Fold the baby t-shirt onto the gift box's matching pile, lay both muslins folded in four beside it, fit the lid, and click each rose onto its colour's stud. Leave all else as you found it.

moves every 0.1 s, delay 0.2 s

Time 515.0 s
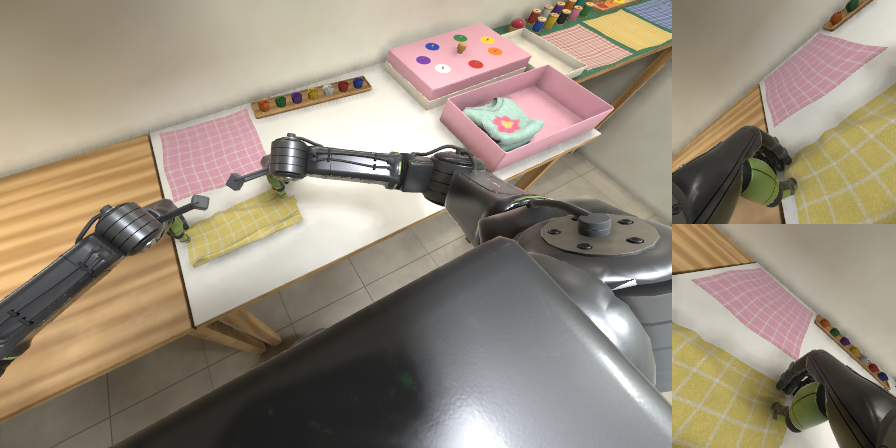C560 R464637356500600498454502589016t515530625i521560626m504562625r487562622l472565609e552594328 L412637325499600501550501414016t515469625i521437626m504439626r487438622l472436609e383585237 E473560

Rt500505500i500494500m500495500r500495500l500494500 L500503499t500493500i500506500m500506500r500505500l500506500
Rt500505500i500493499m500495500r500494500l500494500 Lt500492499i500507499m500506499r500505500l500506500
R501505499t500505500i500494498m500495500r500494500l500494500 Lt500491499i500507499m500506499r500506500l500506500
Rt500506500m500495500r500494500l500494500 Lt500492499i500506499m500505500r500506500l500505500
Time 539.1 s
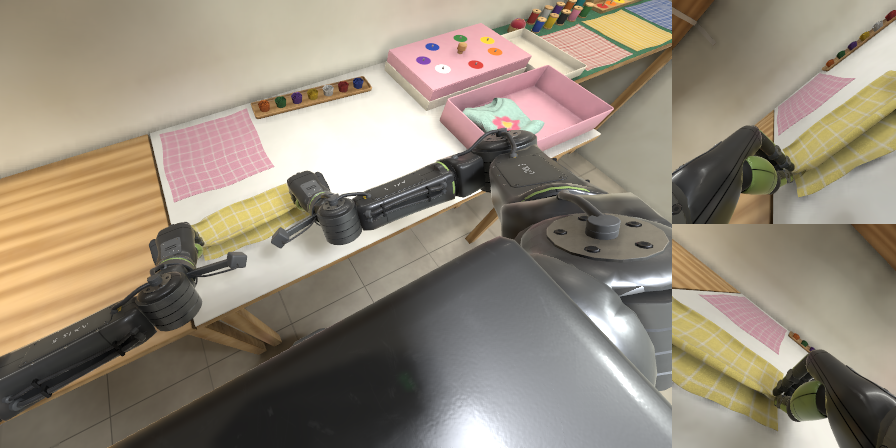C560 R479633344484593532457464583000t514541625i522550626m504549625r487547622l472549610e570585329 L425633313484593532543536417000t513459625i521448626m504453625r487453622l472451610e382587231 E473560

L501501498
hold
hold
hold
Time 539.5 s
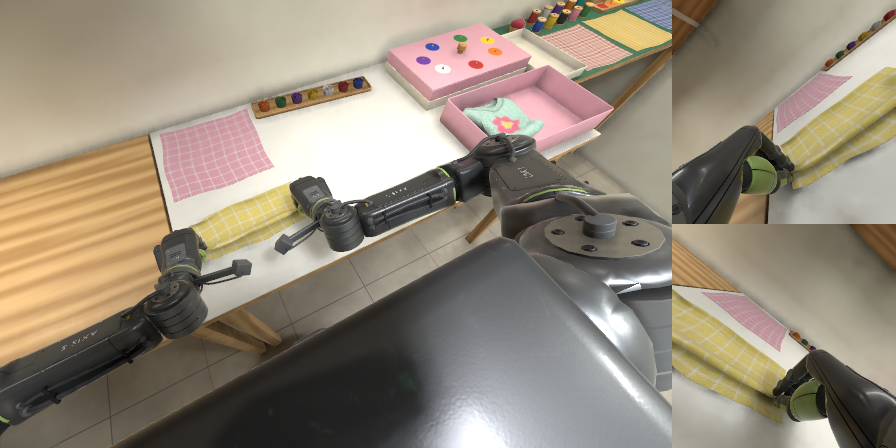C560 R479635343483593533457463582000t514541625i522550626m504549625r487547622l472549610e571586328 L426635312483593533542537417000t513459625i521448626m504453625r487453622l472451610e383589230 E473560

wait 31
R501498498499500499500 L501499498499500499500
R501497496498500499500t502514495i498492497m500498499r500503500l500502500 L502498497498500499500t503485494i499510496m500501498r500498500l500498500
R501497496498500499500t501502498i499502499m500506499r500508500l501506500 L502497496498500499500t502498498i499499499m500491501r500492500l501494500
R502498495t501497500i499505500m500507500r500509500l500507500 L503498496498500499500t502502499i499499499m500492501
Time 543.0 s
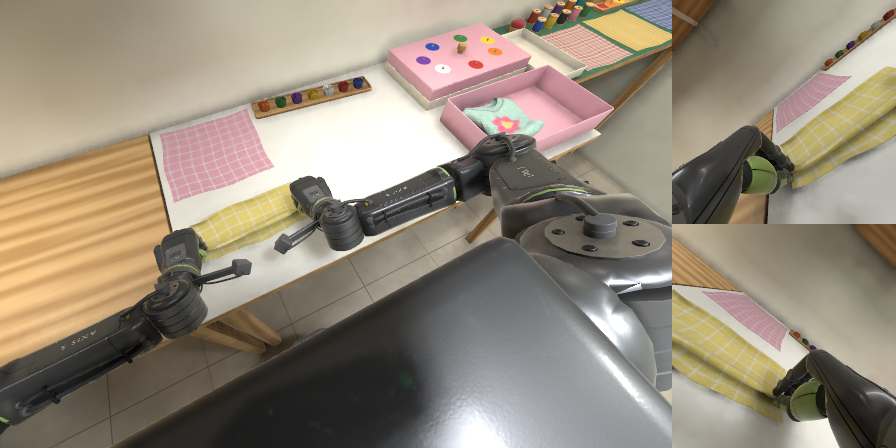C560 R479635343483593532457464583000t514541625i522550626m504549625r487547622l472549610e571586328 L426635312483593532543537417000t513459625i521448626m504453625r487453622l472451610e383589230 E473560

R503498495499500499500t501493500i499510499m500510500r501508500l500508500 L502499495499500499500t502509500i499491500m500491501r500490500l500492500
R503499495t502492501i499509500r500507500l499508500 L503499495t502508500i500495499m500494500r500494500l500495500
R503499495499500500500t500495500i500506500r500505500l500506500e500497502 L503499494499500499500t501507500i500495499m500494499r500494500l500494500
R503499494499500500500l500504500 L503499494t500503500m500496500l500495500
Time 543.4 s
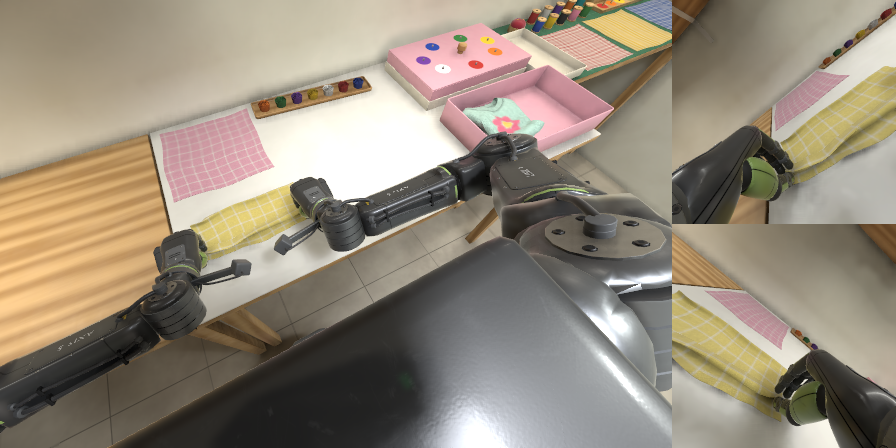C560 R480634341485594530457466584007t515536624i521558625m504558625r488557622l473558609e571585328 L427635310485594530543534416005t515463624i521442626m504444626r487443622l473443609e383588230 E473560

R503498494499500500500 L502499494499500500500i500499500
R503499493499500499500t500499500m500501500r500501500l500501500 L503499494499500500500r500499500l500498500
R503499493499500499500 L504499494i500499501
R503499494 L503499494499500499500
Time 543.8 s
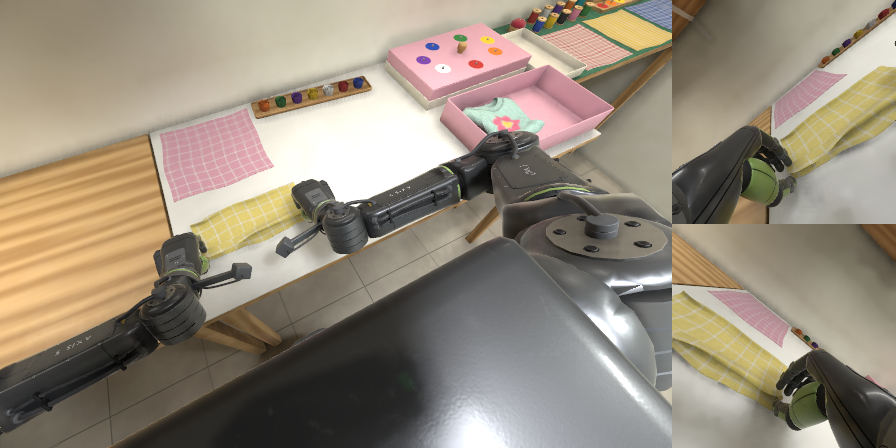C560 R481634338485595529457468584013t515533624i521562625m504561625r487561622l472563609e571585328 L428634308485595529543532416013t515468624i521439625m504439625r487439622l473437610e382589229 E473560

R502499496 L502499496
hold
hold
hold
